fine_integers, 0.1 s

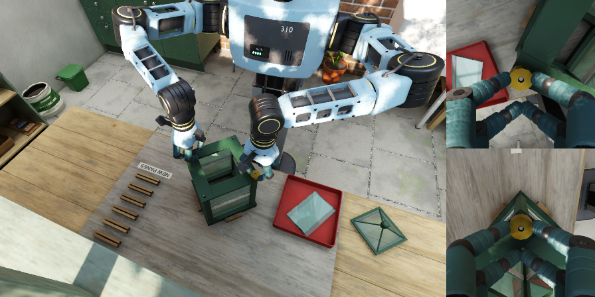R 497 -138 219, 0 0 -100, -100 9 0, 19, tips 18 -17 131, 19 18 131, -19 6 127, -19 -7 127. L 485 68 220, 0 1 -100, -34 -94 0, 18, tips 19 18 130, 19 -17 131, -19 -3 126, -19 7 127. Camera 846 125 810, -54 -25 -80, -35 93 -5
49665,-13824,21914,-21220,23137,34,1936,1781,-1708,13099,1857,1848,13115,-1857,603,12735,-1857,-656,12734,48541,6767,22019,-30891,5390,81,1840,1896,1762,13005,1857,-1699,13068,-1857,-349,12643,-1857,680,12688

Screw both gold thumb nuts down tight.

49996,-13865,21951,-18908,25069,43,444,1881,-108,12399,1757,-552,12015,-1857,-397,12135,-1857,344,12134,48614,7045,22061,-30348,8216,85,382,1871,-357,12046,1857,1604,11266,-1857,1509,11504,-1857,-1306,11569
